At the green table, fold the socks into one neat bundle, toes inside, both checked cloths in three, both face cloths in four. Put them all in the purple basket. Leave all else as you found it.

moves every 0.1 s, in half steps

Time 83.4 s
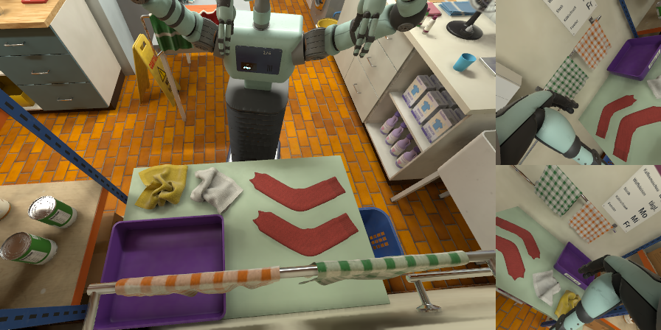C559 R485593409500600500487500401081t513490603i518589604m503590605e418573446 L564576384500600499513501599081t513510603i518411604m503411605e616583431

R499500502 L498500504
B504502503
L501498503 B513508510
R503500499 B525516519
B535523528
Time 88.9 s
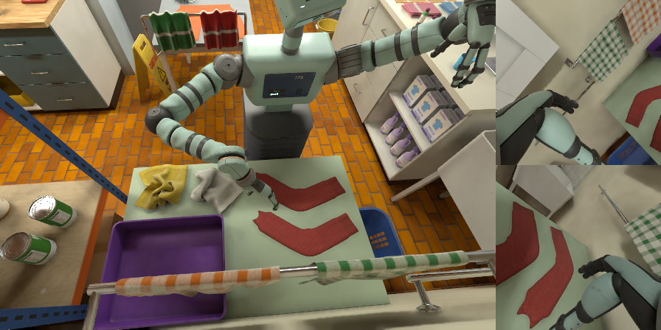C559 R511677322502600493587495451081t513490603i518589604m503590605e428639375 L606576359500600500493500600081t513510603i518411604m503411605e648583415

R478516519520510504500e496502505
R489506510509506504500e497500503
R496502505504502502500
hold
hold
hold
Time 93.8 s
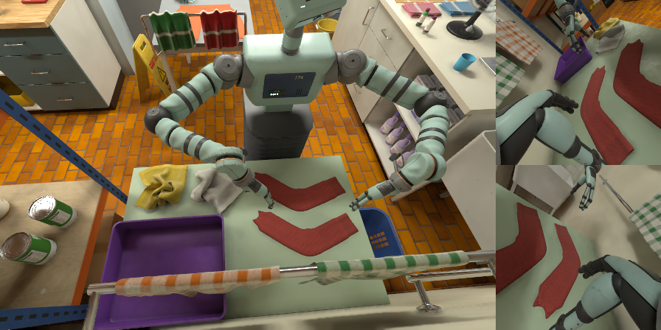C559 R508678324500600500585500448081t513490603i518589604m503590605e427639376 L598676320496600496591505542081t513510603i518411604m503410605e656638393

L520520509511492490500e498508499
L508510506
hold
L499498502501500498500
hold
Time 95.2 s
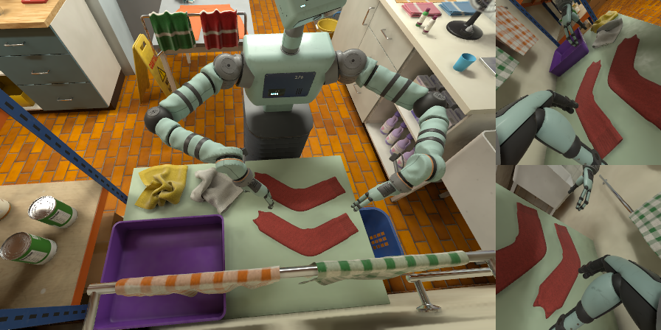C559 R509679324500600500585500448081t513490603i518589604m503590605e427639376 L600679321500600500590500544081t513510603i518411604m503410605e656639394

R519552478i500497501m500498500 L491552472i500503501m500502500
R520558474t500514503i500492502m500495500 L490558467t500486503i500508502m500505500
R519556478t500506500i500495500m500496500 L491554472t500494500i500505500m500504500
R514550482t500504500i500491500m500491500 L492550479t500496500i500509500m500509500
R513546486t500503499i500496499m500488500 L494546484t500497499i500504499m500512500
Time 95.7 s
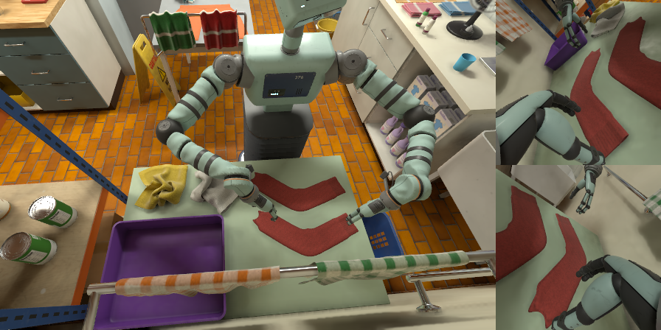C559 R514694317500600500585500448067t513500605i518578606m503580605e434649372 L598695313500600501590500544067t513500605i518422606m503419605e649647387

R509542491t500508500i500492500m500488500 L494542489t500492500i500508500m500512500
R505538493t500504500i500496500m500495500 L497538492t500496500i500504500m500505500
R503534499t500504500i500495500m500497500 L499534497t500496500i500505500m500504500
R501530503t500503500i500497500 L499530502t500497500i500503500m500502500
R499528502 L501526503
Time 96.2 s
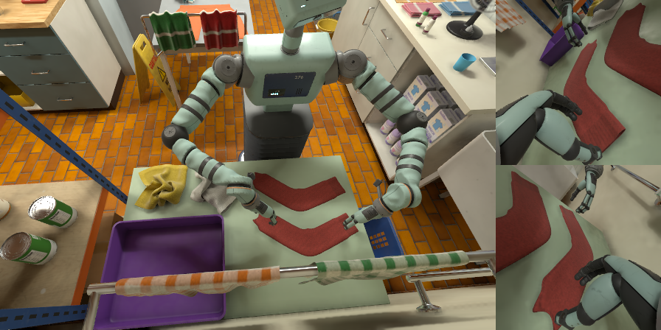C559 R515705316500600500585500448052t513506605i518571605m504572605e436655371 L597705311500600500590500544052t513494605i518429605m504429605e646652386

R499526502t500505500i500497500m500498500 L501524503t500495500i500503500m500502500
R499522502t500510499i500493499m500495499 L499522502t500490499i500507499m500504499
R499516502t500500499i500499500m500499500 L497518501t500500499i500501500m500501500
R499510502i500502500m500501500 L499510502i500498500m500499500
Rt500495500 Lt500505500
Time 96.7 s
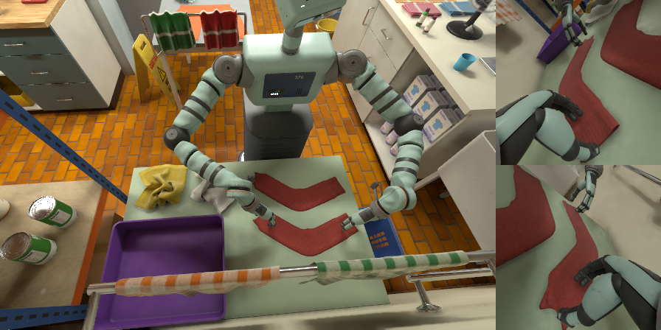C559 R515710316500600500585500448048t513509604i518569605m504570605e437658372 L597710311500600500590500544047t513491604i518431605m504431605e645655386

hold
Lm500499500
hold
R499504502 L499504502
R499510502 L499510502
R501512503 L499512502
R501510503 L499510502
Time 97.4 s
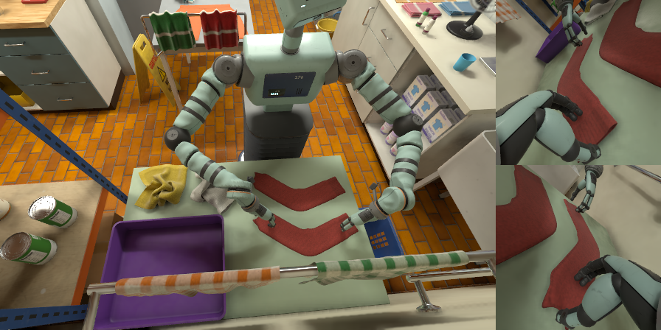C559 R515712316500600500585500448050t513508604i518570605m504570605e437659372 L597711311500600500590500544050t513492604i518430605m504429605e645656386

R499506502 L499506502
hold
hold
hold
R501502503 L499502502
R501504503 L499504502
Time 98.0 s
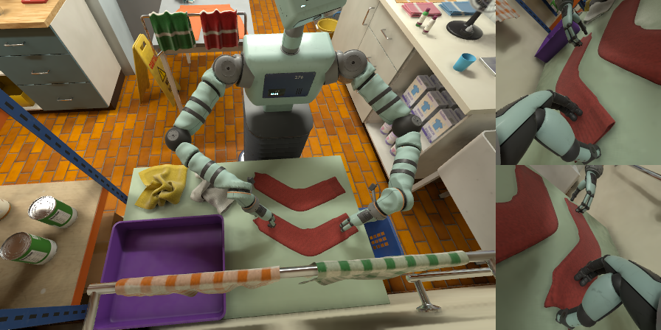C559 R515713316500600500585500448050t513508604i518570605m504570605e438660372 L597713311500600500590500544050t513492604i518430605m504429605e645657386

R499504502
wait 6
Ri500501500
hold
Lm500500501
hold
R500502500m500500501 L501502503
R500506500 L501504503
R499506502 L499506502
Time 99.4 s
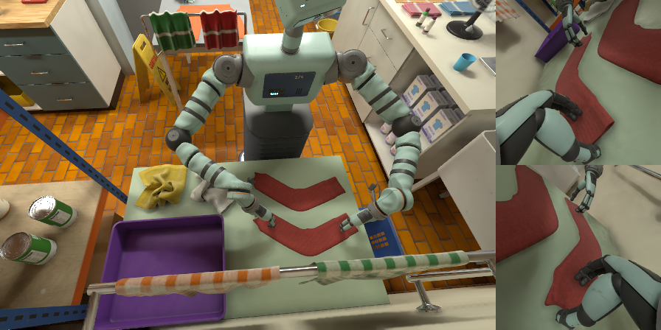C559 R515713316501600500585499448050t513508604i518571605m504570605e438660372 L597713311500600500590500544050t513492604i518430605m503429606e645657386

hold
Lm500499500
Ri501500500m500501500
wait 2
R499502502 L502500501i500499500
R499500502t500503500i500498500m500500501 Lt500497500i500501500m500501500
Rt500508500i500495500m500498500 L499500502t500492500i500505500m500502500
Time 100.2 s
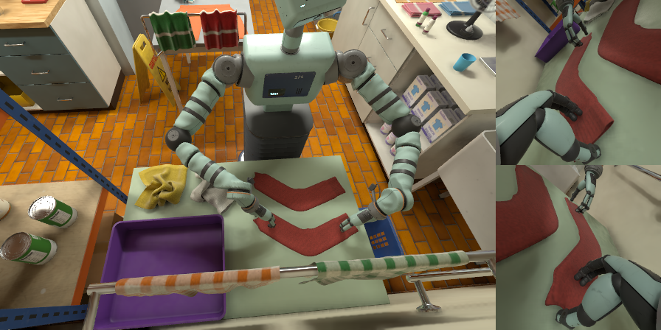C559 R515713316501600499585499448050t513508604i518571605m504571605e438660372 L597713311500600500590500544050t513492604i518429605m503429605e645657386

R500502500t500502500i500499500m500499500 L499500502t500497500i500502500m500501500
Rt500507500i500495500m500497500 Lt500493500i500505500m500503500
Rt499500500i500498500 Lt500501500i500501500m500501500
R500502500t500502500m500499500 L497500501t500493500i500505500m500502500
R502502501t500509499i499493500m500497500 L496500500t501485497i500511498m500505499
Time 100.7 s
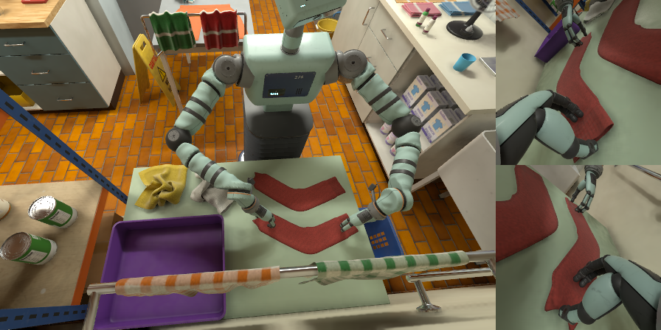C559 R515713316501600500585499448040t513514604i518566605m504568605e438660372 L597713311500600500590500544038t513484604i517435605m503433605e644657386

R503502499t501518496i499487498m500494499 L496500498t501478495i500515498m500508499
R503502499t502527492i499482496m500490498 L496500498t502477493i500516496m500510498
R504502500i500484496m500490498 L496500500t501487496i500510498m500508499
R504500500t501513496m500492499 L494500499t500496499m500506499
R504498500t500501501i500496500 L494498499t499503502i500500501m500502501
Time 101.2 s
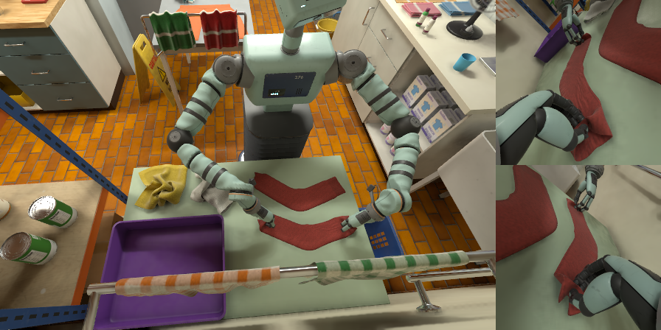C559 R516714315500600500585500448003t514538599i518550603m504556603e439661372 L595713310500600500590500544004t514463600i518450603m504444603e643657385

R505498498m500497501 L494498499t499503502m500502501
R505500498t500498502i500498500m500499501 L494500499t499505503i500499501m500501501
R505500498i500497500m500498501 L494500499t500501501i500501500m500502500
R505498498t500498502i500499501m500499501 Lt500501501
Rt500504499i500496499m500498500 L496500498t501494498i500504499m500503499
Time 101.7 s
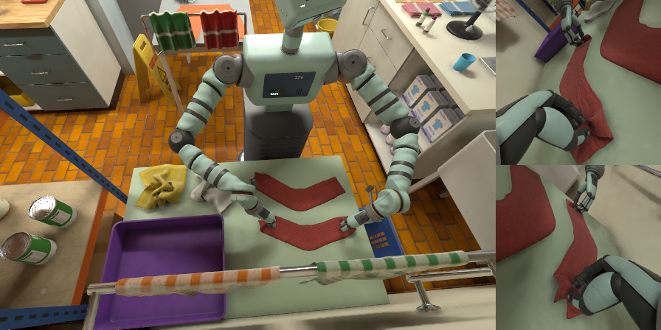C559 R518713314500600500585500448004t514535602i517549604m504553604e441661371 L594713310500600500590500544006t513467602i518450603m504446604e643657384

R503500499i500496499m500498500 L495500498t501493498i500505499
R504500500t501510496i500492497m500495499 L496498500t501486494i499509497m500505499
L497498501t502484493i499511496m500506499
R502500501
Rt501512495i499490496m500497499 Lt502484492i500513495m500504498
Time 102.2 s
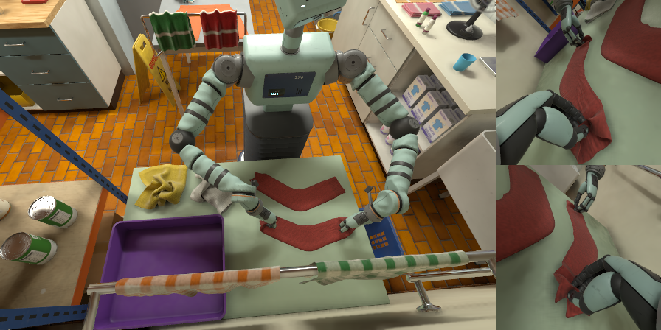C559 R518713314500600500585500448000t514536601i518548604m504549604e441661370 L593713309500600500590500544000t513463601i517451604m503451603e642657384

Rt502517492i499487495m500496498 Lt503483491i500515494m500505498
Rt502518491i499486494m500495498 L497500501
Rt502518491i499485494 Lt502482491
Rt502518491 Lt502482491i498515494
Ri498484493m500496498 Lm501505499
Rt502519490m500495498 Li498516493
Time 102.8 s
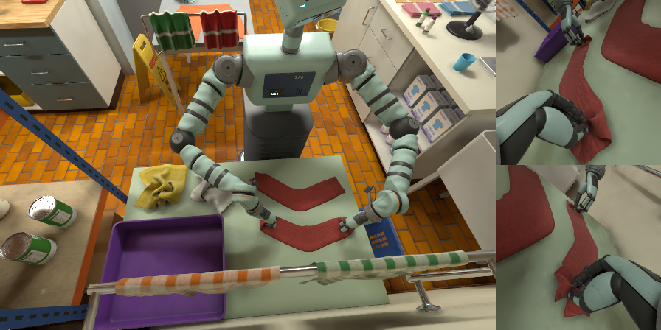C559 R518713314500600500585500448000t514537602i517548604m504547603e441661370 L593713309500600500590500544000t514463602i519452604m503453603e642657384

Lt502481490
Lt502480490i497516493m500505498
hold
Ri503483493 Li494513494m500506497
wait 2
R499486502t504520490 L501484503
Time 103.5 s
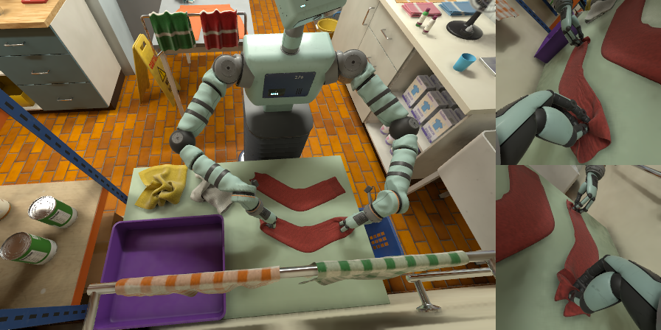C559 R518713314500600500585500448000t512537602i514548604m503546603e441661370 L593713309500600500590500544000t513461601i523454604m504453604e642657384

R498472504 L503470503
R498466505 L502464505i494514493
R498466505m501495498 L501466507
R499468508 L501470507i495515493
R497472507 L500472509i497516493
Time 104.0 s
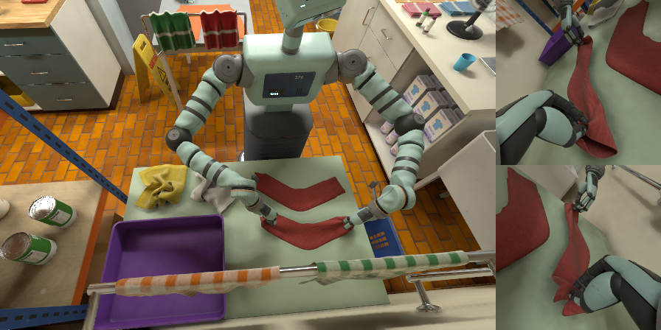C559 R518705315500600500585500448000t512537602i514548605m503546603e439656370 L594705310500600500590500544000t511461601i519453605m503452604e644653384

R497476507 L500476511
R498480510 L500480511
R498482514 L499484513
R499486517502502501500 L500486515t505481490
R499488522 L497488521500502500500
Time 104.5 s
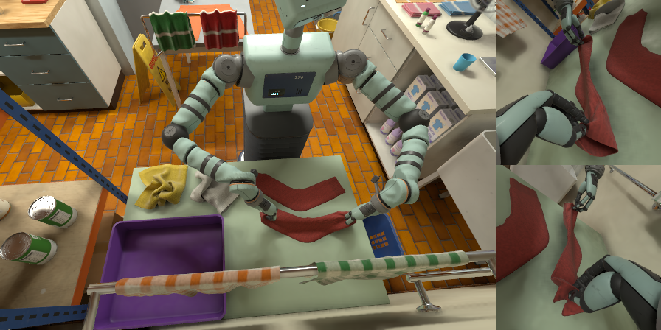C559 R517700318500600500585500447000t512537602i514548605m503546603e437653370 L594700313500600500590500544000t511461601i520453605m504452604e647650386

R498488525 L498488525
R497488531 L498488530i497516492m500508496
R497488536500502500500 L496488533502502501500
R497490540 L496490538
R496490544 L496490540
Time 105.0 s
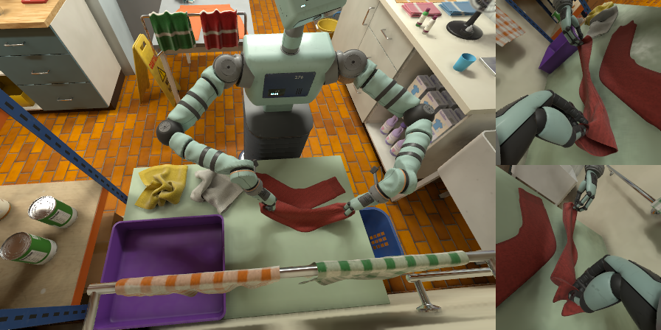C559 R517697326500600500584500446000t512537602i514548605m503546603e432651373 L593697321500600500590500543000t510461601i517453605m503452604e652648391

R496492549 L496490544500502500500i499517492
R497492551500502500500 L496492549
R496494553 L495496550
R496496557 L494496552502502501500
R496496559502500501500 L493496556
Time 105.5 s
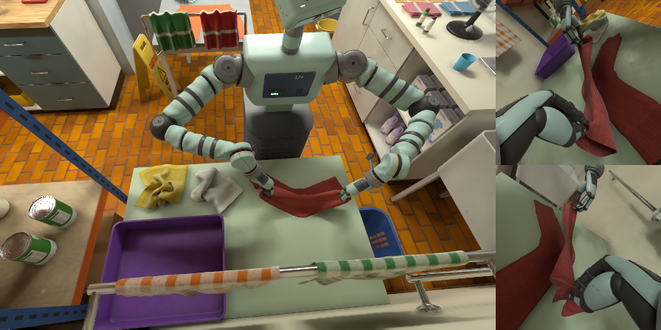C559 R516695341500600500584500445000t512537602i514548605m503546603e427649377 L592695334500600500591500542000t510461601i518453605m502452604e659646399

R496498557502502501500 L494496552
R499498537 L496498533500502500500
R499498513 L499500513
hold
hold
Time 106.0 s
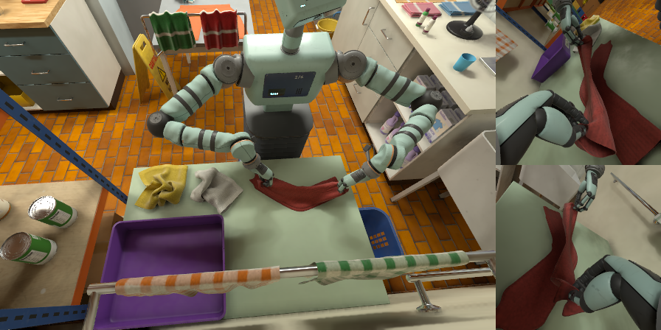C559 R515695348500600500583500444000t512537602i514548605m503546603e425649379 L591695342500600500591500541000t510461601i518453605m502452604e661645403

hold
hold
hold
hold
R502510495 L498510495
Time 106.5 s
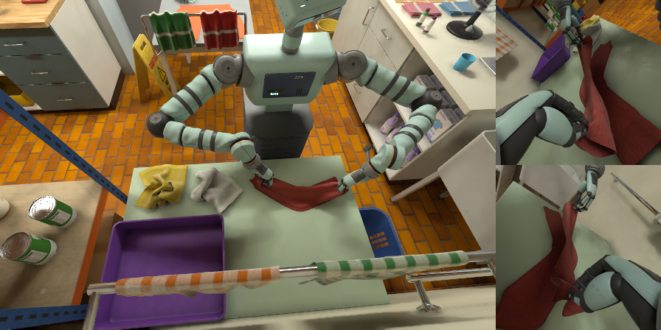C559 R515695348500600501583501444000t512537602i514548605m503546603e425648379 L591695341500600500591500541000t510461601i518453605m502452604e661645403

R502520490 L499518488
R501522492 L500522491
R503522497 L497522497
R503522503 L498520504
R500522511 L500520511
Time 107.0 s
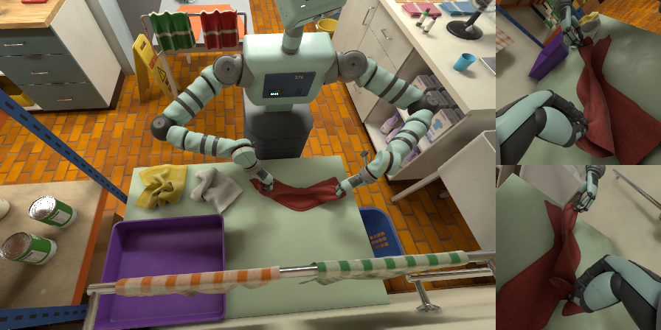C559 R516701347500600501583501444000t513537602i514548605m503546603e426653379 L590701340500600500591500541000t510461601i518453605m502452604e660648401

R499522517 L497522516
R499522522 L497524521
R498522523 L498522523
R498520523 L498520523
R497516521 L497516521
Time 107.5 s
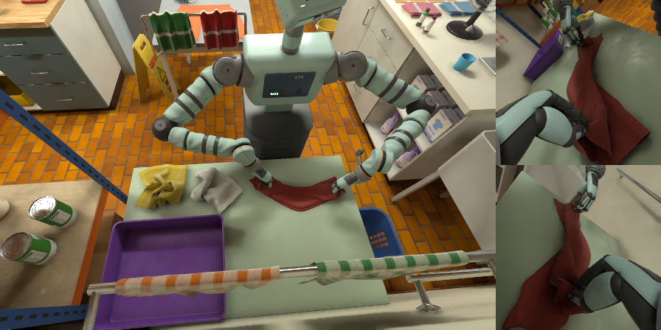C559 R516707352500600501583500444000t513537602i514548605m503546603e425657382 L590707345500600500591500541000t510461601i518453605m502452604e661651404

R498516519 L498516519
R499514517 L497514516
R499514517 L497512516
R497512516 L499512517
R498510514 L500510515
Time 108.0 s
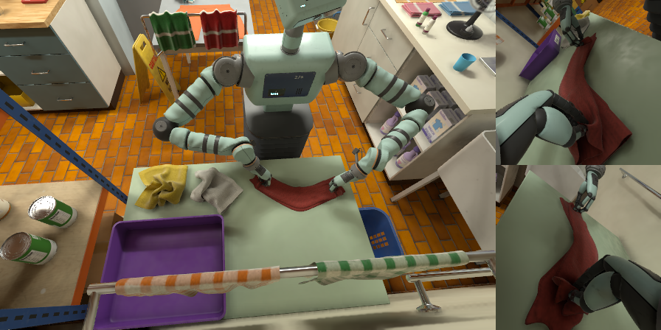C559 R515711356500600501583501444000t513537602i514548605m503546603e424660384 L590711350500600500591500541000t510461601i518453605m502452604e662652407

R499504508
L498500504
R499500502
L499500502
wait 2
R499498508 L500498509
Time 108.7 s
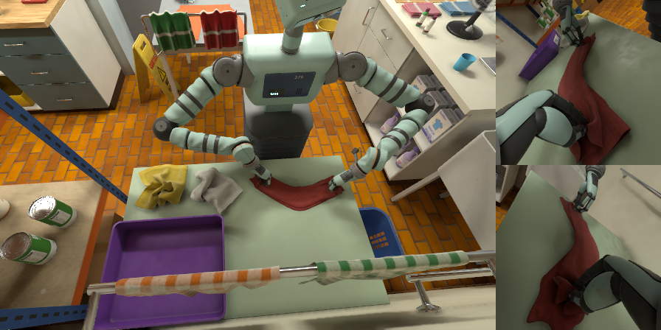C559 R515712357500600501583501444000t513537602i514548605m503546603e424661385 L589712350500600500591500541000t510461601i518453605m502452604e662653407

R497498512 L502496516
R496498514 L502496516
R497498512 L503498512t506482491m501508497
R496498509t502514494i502486495m500497499 L502500510t505487495i499513495m501506498
R497500507t501501500i503495499m500502501 L504500506t503501500i499503498m501501499
